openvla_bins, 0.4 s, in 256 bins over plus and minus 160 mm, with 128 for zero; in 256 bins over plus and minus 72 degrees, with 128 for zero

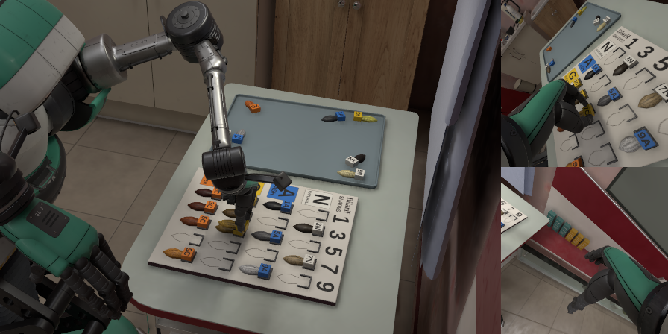R -211 146 813, -2 79 62, 97 18 -19, 96, tips 15 -12 123, 21 106 124, 4 106 125, -13 107 122, -28 104 102. L -14 106 1311, -6 84 54, -26 51 -82, 9, tips 16 -30 124, 17 -63 125, 7 -45 62, -10 -43 56, -22 -42 50. Base. Camera 950, 2 -79 -62

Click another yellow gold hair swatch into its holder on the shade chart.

128 128 128 128 128 128 255 128 128 128 128 128 128 128 128 128 128 128 128 128 128 128 115 147 115 127 128 128 0 128 128 128 128 128 128 128 128 128 128 128 128 128 128 128 128 128 128
